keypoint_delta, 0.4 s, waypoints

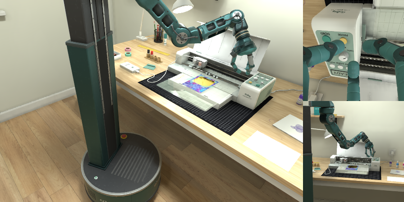R 462 445 938, 27 96 -4, -19 9 98, 30, tips 0 -23 152, 20 12 152, -20 12 152. Base. Camera 626, 2 56 83, 100 -3 0

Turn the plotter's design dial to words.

R498498500501500496500501504t500499501i500499501m500500500 B535501518
